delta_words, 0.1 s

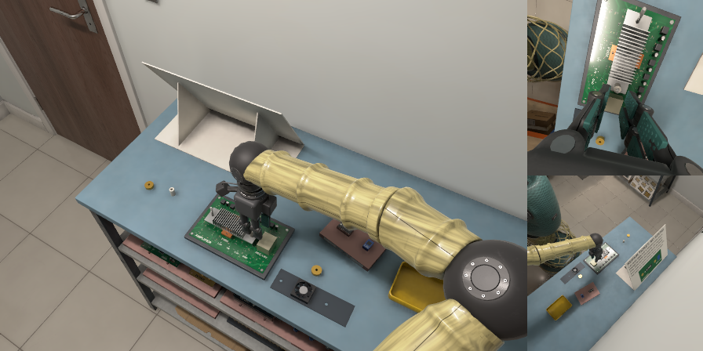R -41 899 545, 0 100 0, 51 0 86, 26. Base. Camera 997, -2 79 61, 100 3 0

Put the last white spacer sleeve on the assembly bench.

R down 5 tipaway 0 B500500500
